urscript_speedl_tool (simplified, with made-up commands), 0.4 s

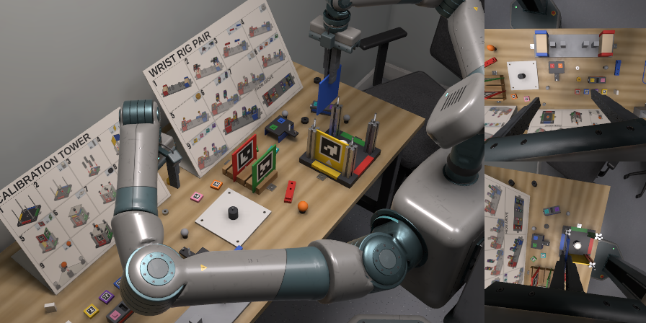R 218 994 1294, 0 100 0, 78 0 -62, 4. L -222 1017 870, 0 100 0, -51 0 -86, 128. Base. Camera 1275, -2 71 70, 100 3 0

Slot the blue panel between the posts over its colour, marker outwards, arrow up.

right: speedl(in_tool([-0.001, -0.001, 0.070, -0.01, -0.02, 0.02]), a=5)
right: rq_move(255)
left: speedl(in_tool([0.000, 0.000, 0.000, 0.00, 0.00, 0.00]), a=5)
left: rq_move(0)
set_base([0.000, 0.000, 0.000])
